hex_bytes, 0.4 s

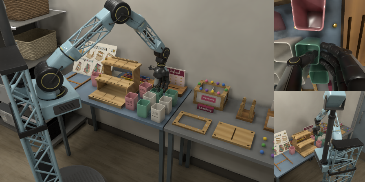R 134 924 1536, -3 100 -5, 66 6 75, 3, tips 0 -15 175, 30 11 177, 0 11 178, -30 11 177. Base. Camera 1020, -2 52 85, 100 3 0

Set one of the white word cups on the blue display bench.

800800800800800800D5180075380580088A80380089A803800897803800800800
